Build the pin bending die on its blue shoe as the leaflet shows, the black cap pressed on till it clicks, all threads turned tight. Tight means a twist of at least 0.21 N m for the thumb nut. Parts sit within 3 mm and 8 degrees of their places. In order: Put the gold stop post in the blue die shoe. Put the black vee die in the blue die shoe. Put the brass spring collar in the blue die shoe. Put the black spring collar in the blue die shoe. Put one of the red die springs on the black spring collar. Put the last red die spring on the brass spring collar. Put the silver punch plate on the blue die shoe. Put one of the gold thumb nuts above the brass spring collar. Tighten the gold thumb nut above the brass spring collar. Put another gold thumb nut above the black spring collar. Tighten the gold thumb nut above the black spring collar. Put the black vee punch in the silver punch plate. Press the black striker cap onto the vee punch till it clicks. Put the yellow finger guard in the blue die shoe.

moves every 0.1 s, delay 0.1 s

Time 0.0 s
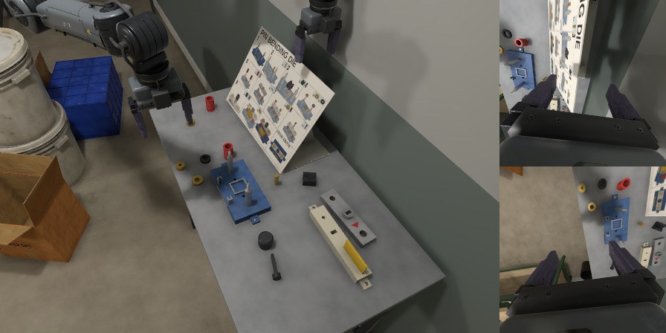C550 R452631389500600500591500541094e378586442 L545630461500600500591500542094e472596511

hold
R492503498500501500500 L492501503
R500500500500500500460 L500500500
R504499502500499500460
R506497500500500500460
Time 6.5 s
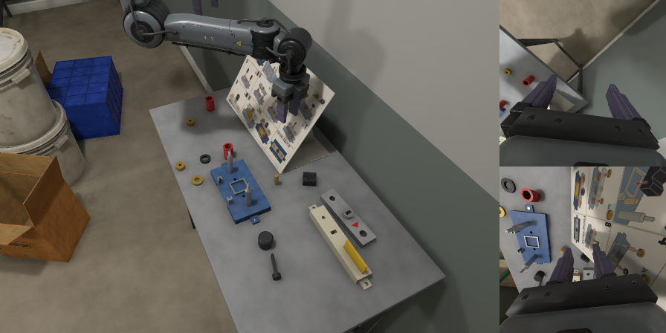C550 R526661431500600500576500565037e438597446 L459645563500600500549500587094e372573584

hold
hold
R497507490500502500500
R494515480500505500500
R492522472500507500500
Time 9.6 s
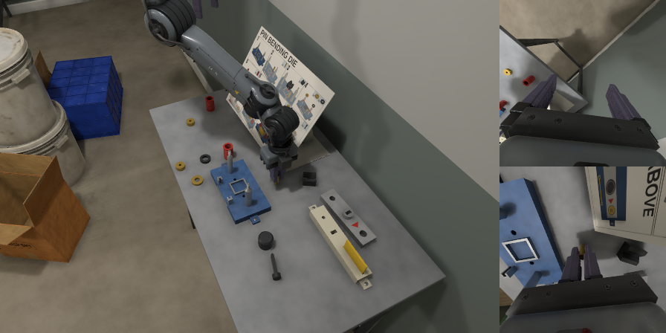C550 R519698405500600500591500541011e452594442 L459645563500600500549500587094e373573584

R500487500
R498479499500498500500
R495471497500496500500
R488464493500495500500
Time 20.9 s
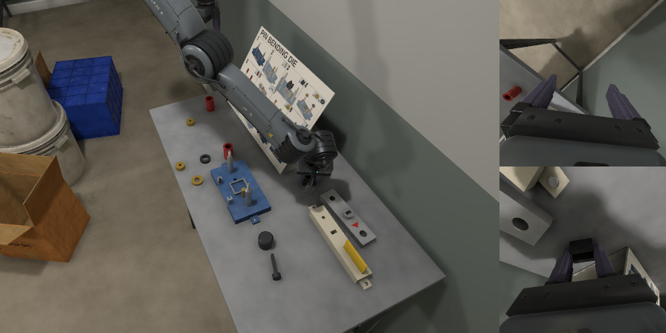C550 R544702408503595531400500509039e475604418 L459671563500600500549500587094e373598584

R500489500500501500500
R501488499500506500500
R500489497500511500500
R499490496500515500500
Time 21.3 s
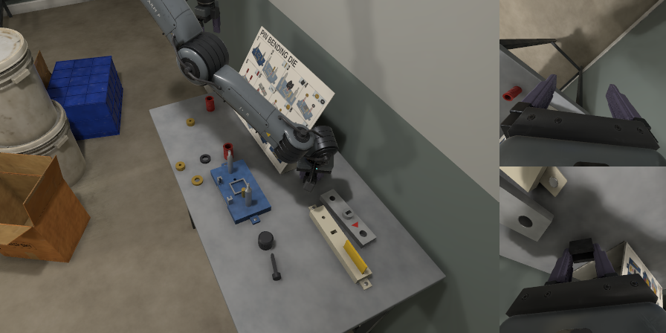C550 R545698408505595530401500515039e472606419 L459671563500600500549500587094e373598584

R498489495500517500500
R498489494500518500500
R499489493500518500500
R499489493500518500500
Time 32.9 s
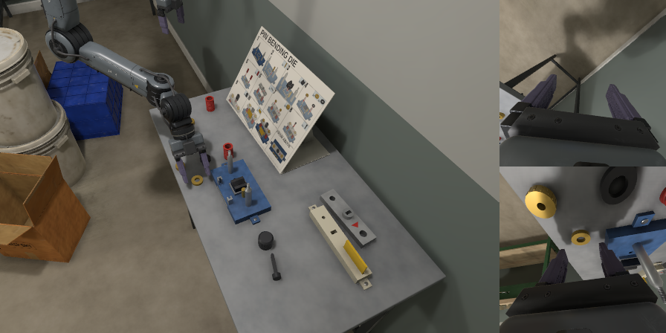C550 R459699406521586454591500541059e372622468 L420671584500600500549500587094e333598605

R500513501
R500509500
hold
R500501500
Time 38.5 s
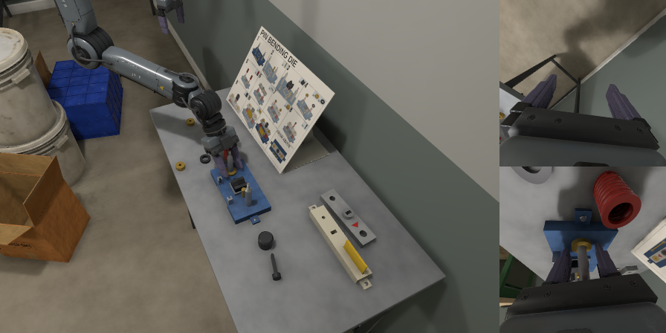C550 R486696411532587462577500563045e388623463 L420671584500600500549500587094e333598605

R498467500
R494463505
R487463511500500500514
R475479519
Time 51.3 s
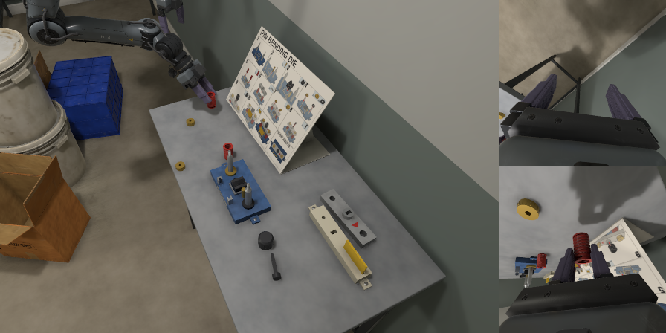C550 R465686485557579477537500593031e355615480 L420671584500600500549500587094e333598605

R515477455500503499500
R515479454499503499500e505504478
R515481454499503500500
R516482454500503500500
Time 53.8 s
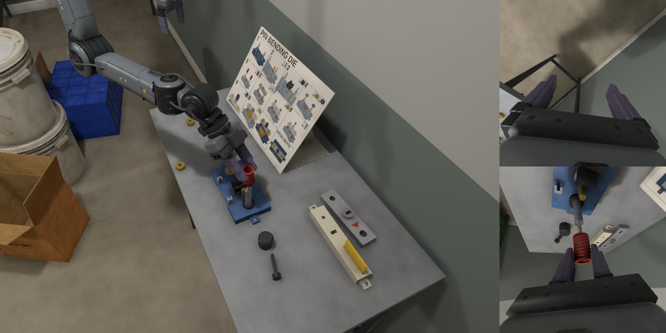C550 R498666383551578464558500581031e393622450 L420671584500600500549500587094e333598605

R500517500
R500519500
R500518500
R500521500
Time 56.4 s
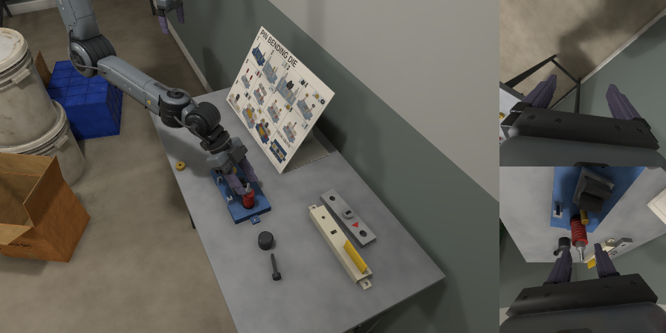C550 R498679384550579466557500582043e394621450 L420671584500600500549500587094e333598605

R488470536502495504513
R486476545503494505500
R485483549503494505500
R484493551502495504500
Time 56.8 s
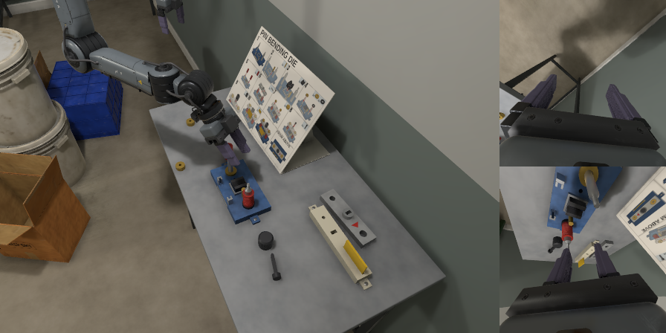C550 R492667401547584472550500587048e387623457 L420671584500600500549500587094e333598605

R483502552502495504500
R484512550503494504500
R485522546503494504500
R488534538502494505500
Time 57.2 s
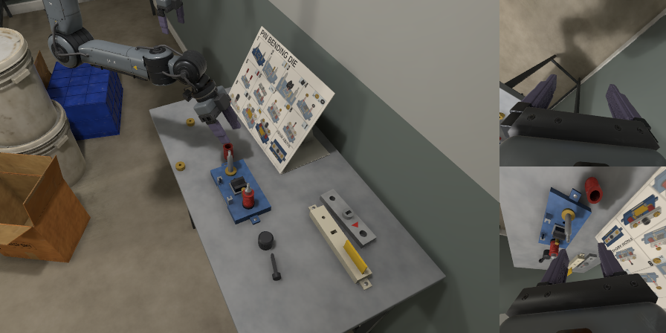C550 R485669423544587479543500590056e376622463 L420671584500600500549500587094e333598605

R490542528502495505500
R495538516502496503500
R498530508501496502500
R499517503
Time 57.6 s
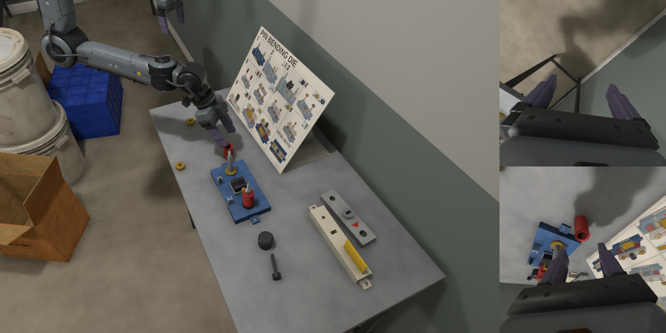C550 R482685434540590484536500593056e372621462 L420671584500600500549500587094e333598605

hold
hold
R500500500
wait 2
R500508500
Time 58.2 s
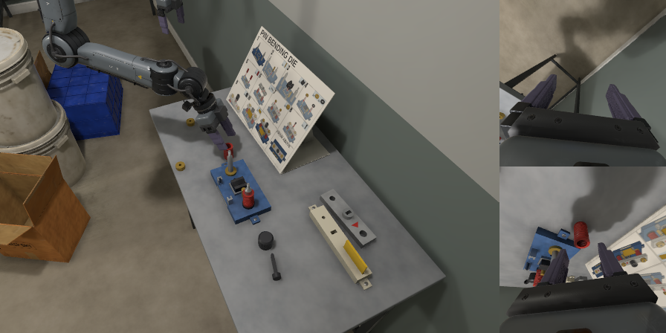C550 R481688434540590485535500594056e373622462 L420671584500600500549500587094e333598605

R500515500
R500518500
R500517500500500501483
R500513500
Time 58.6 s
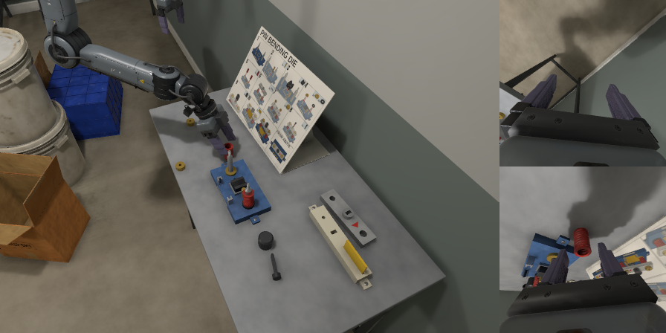C550 R482695434540591485535500594056e374622462 L420671584500600500549500587094e333598605

R500509500
R500505500
hold
hold
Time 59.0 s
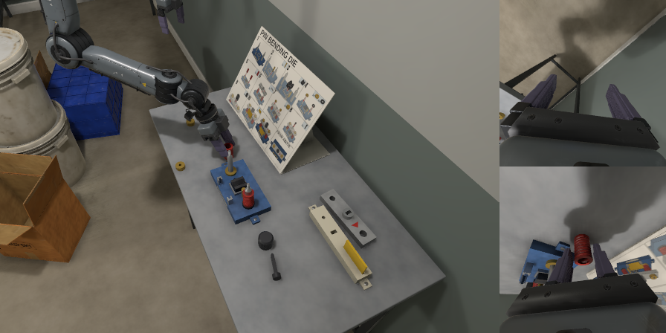C550 R482698434539591485535501594039e375622461 L420671584500600500549500587094e333598605

R500500500500500500482
hold
hold
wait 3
R500494500
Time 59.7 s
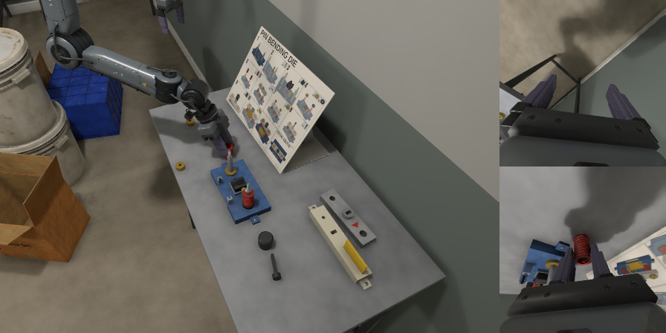C550 R482698434539591485535501594031e375622461 L420671584500600500549500587094e333598605

R500487500
R500478500
R500470500
R500461498500504500500
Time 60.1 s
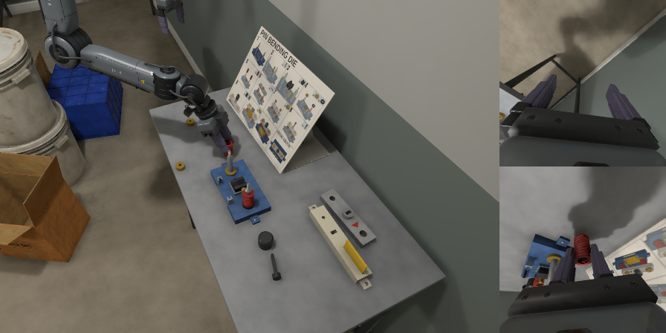C550 R482693434539591485535501594031e374622462 L420671584500600500549500587094e333598605

R501455494500508500500
R503454486500510500500
R504458478500510500500
R505468467500510500500
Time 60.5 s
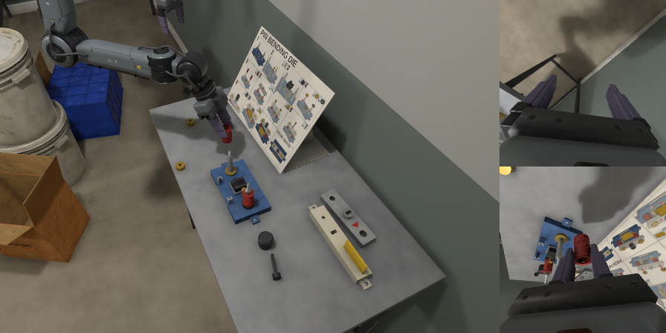C550 R482674431537591481544500590031e373622462 L420671584500600500549500587094e333598605

R506481461500509500500
R506494465500508500500
R504504475500506500500
R501505486
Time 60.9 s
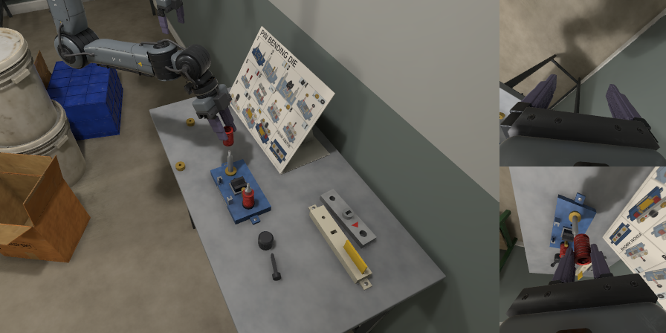C550 R484665416534591477556500583031e381623462 L420671584500600500549500587094e333598605

hold
hold
hold
hold
R501508500
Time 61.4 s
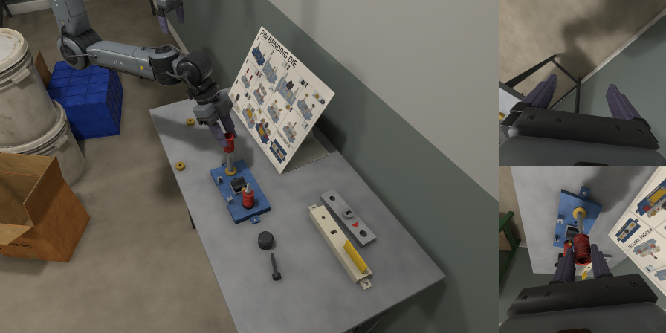C550 R484666413534591476558500582031e382623462 L420671584500600500549500587094e333598605

R501517500
R500519500
R500518500
R500521500
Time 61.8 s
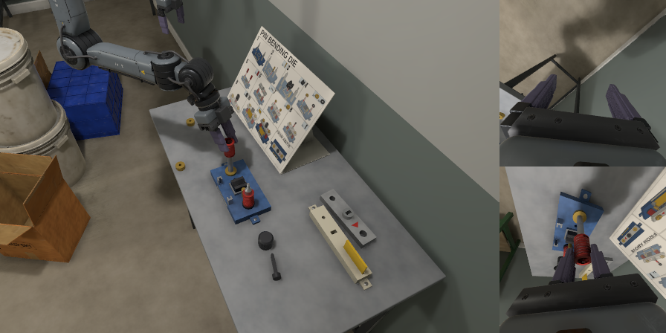C550 R484672413534591476558500582031e382623461 L420671584500600500549500587094e333598605

R500524500
R500528500
R500529500
R500523501
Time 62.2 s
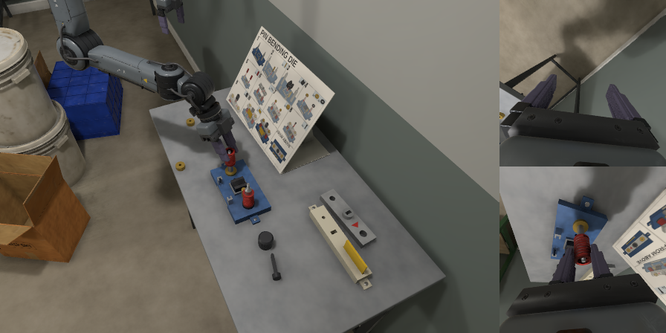C550 R484683413534591476558500582031e383623460 L420671584500600500549500587094e333598605

R500514501e499499495
R500507500e499499496
R499502499
hold
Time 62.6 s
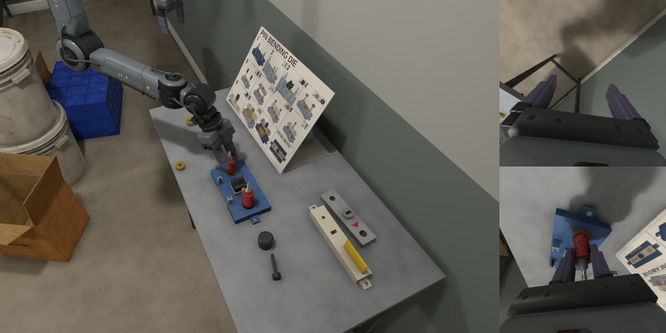C550 R484691413534591476558500582031e383623459 L420671584500600500549500587094e333598605

hold
R500500500500500500512
hold
hold
hold
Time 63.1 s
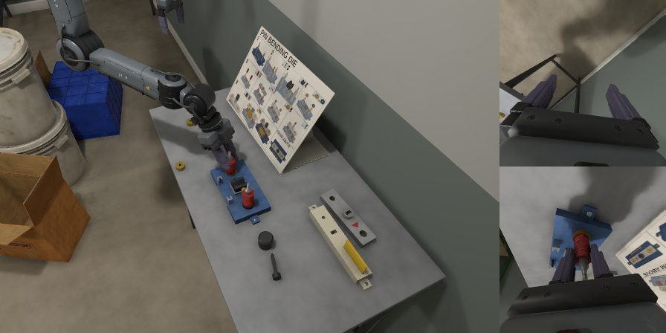C550 R484691413534591476558500582034e383623459 L420671584500600500549500587094e333598605

hold
hold
R500486500
R500473500
R500468500
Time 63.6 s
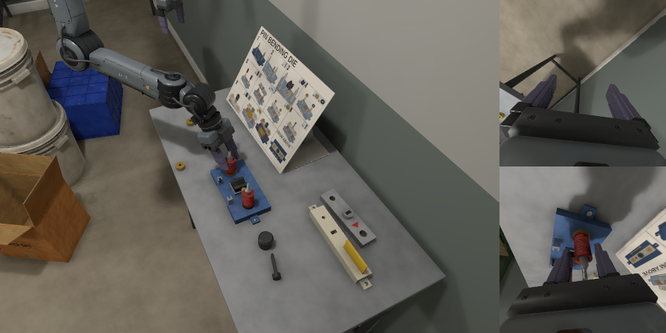C550 R484688413534591476558500582043e383623459 L420671584500600500549500587094e333598605

R500468498500501501516
R501471491502506503500
R501475482504512505500
R502482480505512505500
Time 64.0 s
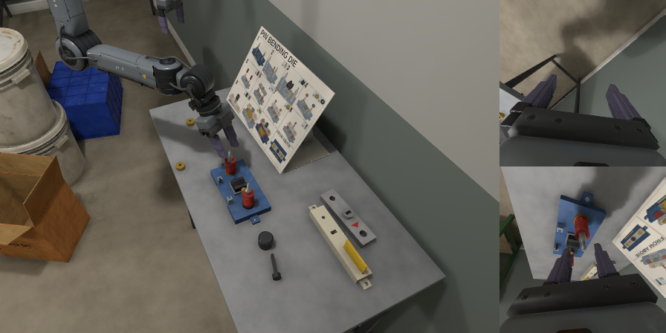C550 R484675411531592475561500579043e383623459 L419671584500600500549500587094e333598605

R501489484504509505500
R500495492
R500499497
hold
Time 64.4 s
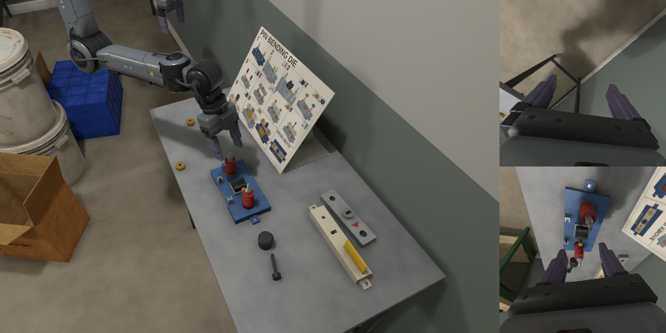C550 R485669405523595477571500571059e391623457 L420671584500600500549500587094e333598605

hold
hold
hold
B503498502
B509491507
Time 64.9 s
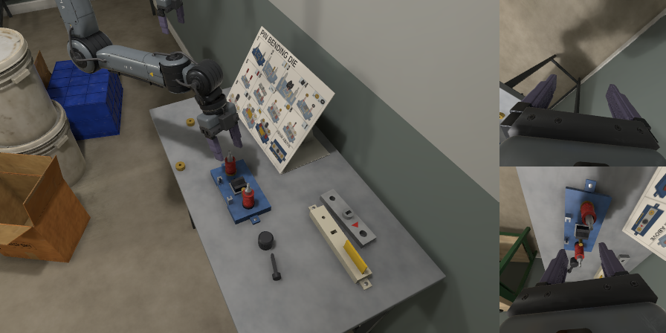C550 R485669404522595477571501571059e391623457 L420671584500600500549500587094e333598605

B519482515
B528474522
B535467528
B541462533
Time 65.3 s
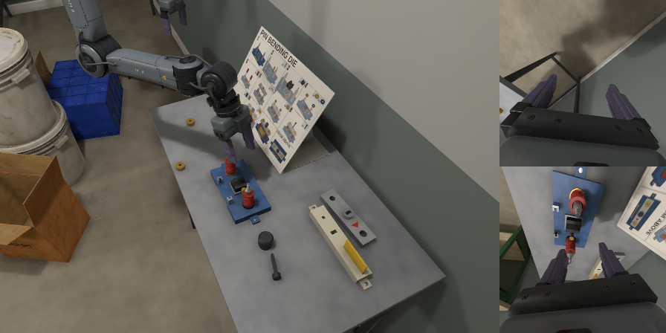C550 R497669402523595478568501574059e401623450 L424671578500600500546500589094e338598596

B545459535
B546459536
B544460535
B539464532
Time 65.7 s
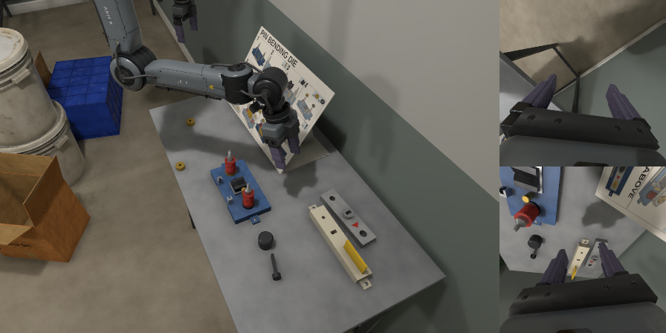C550 R529669397526595480560501580059e429623435 L439671565500600500536500593094e350598573

B534469527
B526476521
B517484514
B508493507
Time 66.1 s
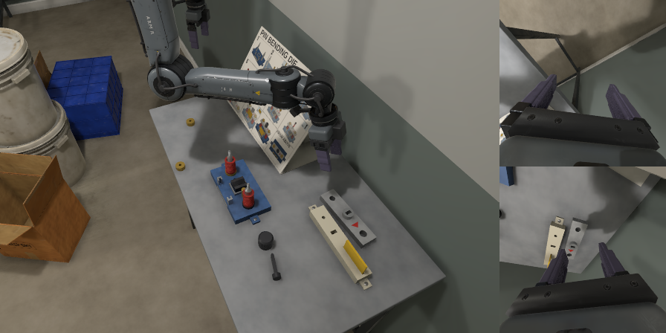C550 R556669396527595482553501585059e452623425 L451671555500600500528500596094e362598556

hold
hold
hold
hold
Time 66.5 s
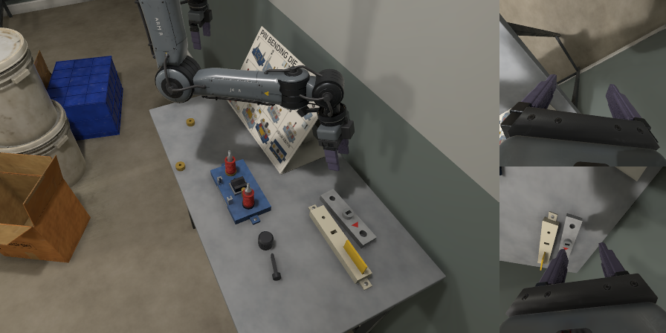C550 R559669397527595483552501586059e455623424 L452671555500600500527500596094e363598554

hold
hold
R503500491502505502500
R507502481504510505500
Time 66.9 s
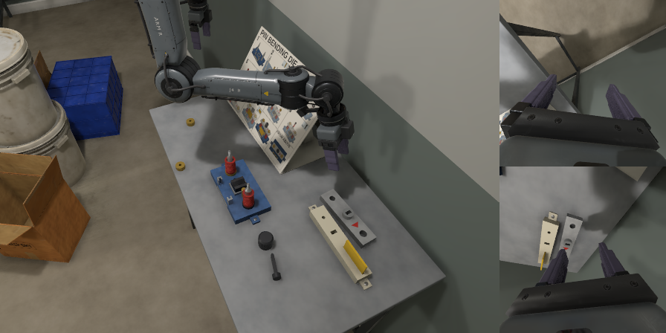C550 R559669397527595483552501586059e455623424 L452671555500600500527500596094e363598554

R510510473505513507500
R510520471505515508500
R510526471506516507500
R510529473507516507500
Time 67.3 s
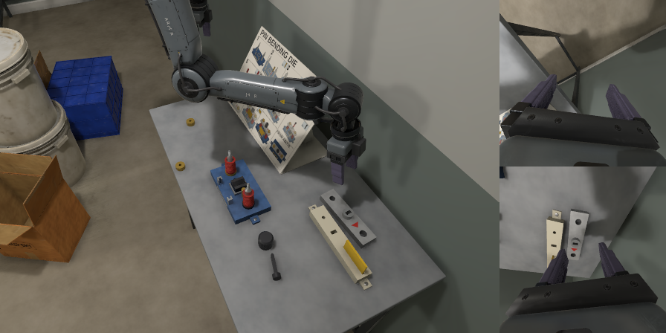C550 R562674386515598486567500575059e468621422 L452671555500600500527500596094e363598554

R508531477508516506500
R507531480507515505500
R504529487506513505500
R502523494505510503500
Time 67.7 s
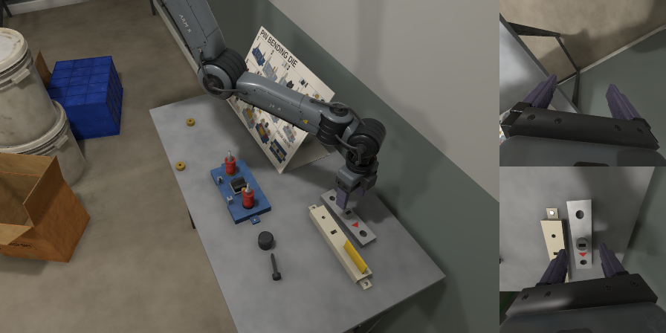C550 R566687376503600495582500557059e485615418 L452671555500600500527500596094e363598554

R501513499503505501500
hold
hold
hold
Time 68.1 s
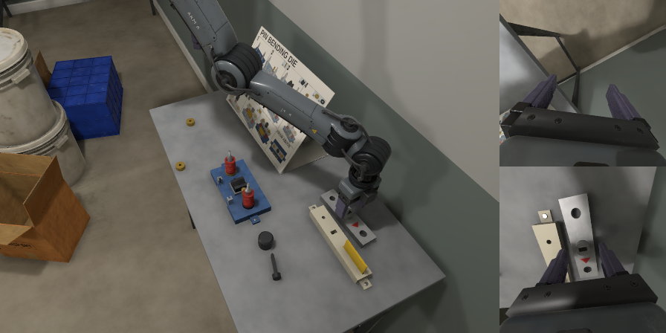C550 R567694374500600500587500549059e492611416 L452671555500600500527500596094e363598554

hold
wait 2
R499500500
hold
R499500500
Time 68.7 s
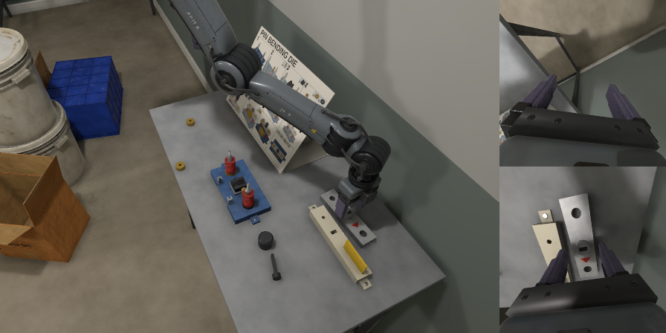C550 R566694374500600500587500549059e491611416 L452671555500600500527500596094e363598554

hold
hold
R501509500
R501517500
R501520500
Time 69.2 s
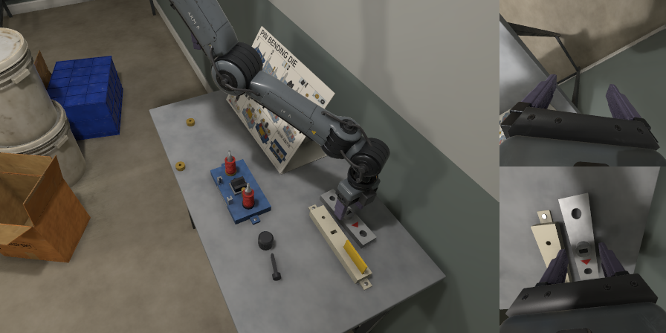C550 R567697374500600500587500549059e492611416 L452671555500600500527500596094e363598554

R501520500500499500496
R501515500
R500510500
R499506500
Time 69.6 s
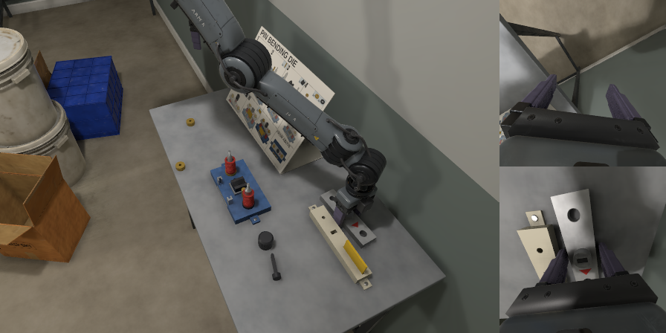C550 R567704374500600500587500550055e497607413 L452671555500600500527500596094e363598554

hold
hold
R500500500500500500482
R500500500
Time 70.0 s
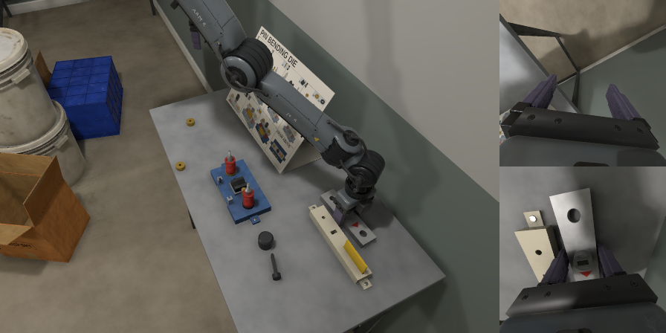C550 R567705374500600500587500550049e497606412 L452671555500600500527500596094e363598554

hold
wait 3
R500494500
R500487501500501500500
R503476503500503500500
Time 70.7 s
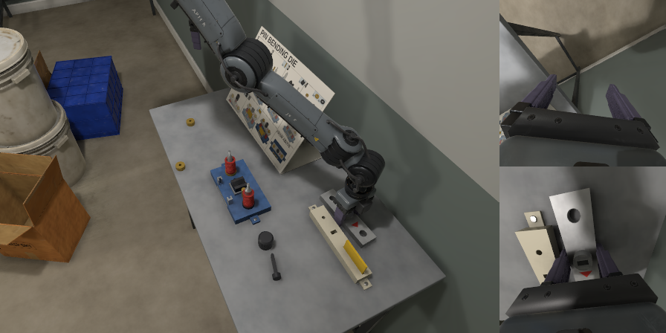C550 R567704374500600500587500550048e497607413 L452671555500600500527500596094e363598554

R505465508500504500500
R506456512500506500500
R506452516500507500500
R507450517500508500500
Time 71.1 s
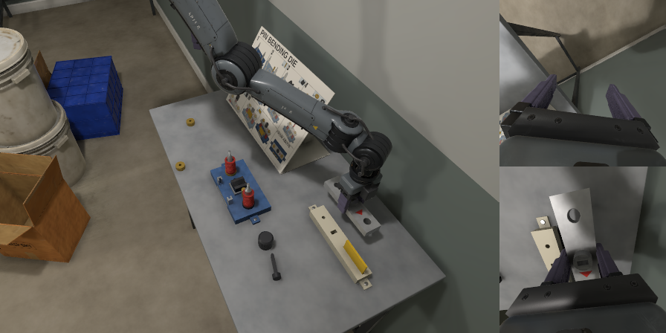C550 R568690377500600500590500544048e491612418 L452671555500600500527500596094e363598554

R508451517500508500500
R507460515500506500500
R506470512500504501500
R503483506
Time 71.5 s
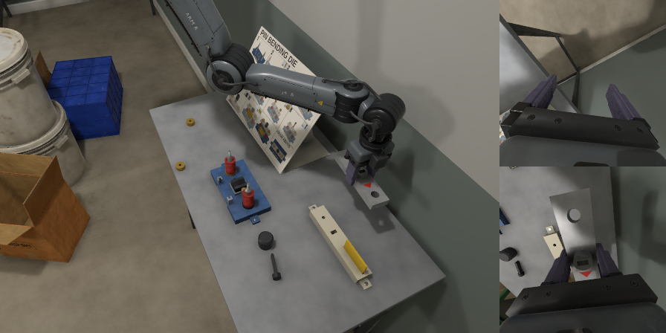C550 R570671385501600500594499533048e488614421 L452671555500600500527500596094e363598554

R502493501500501500500
hold
hold
B499500500
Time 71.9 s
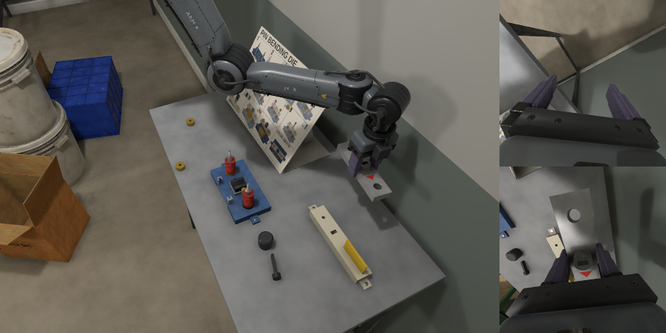C550 R571667386500600500595500531048e488614420 L452671555500600500527500596094e363598554

B495500502
B488500505
B479499508
B470498511
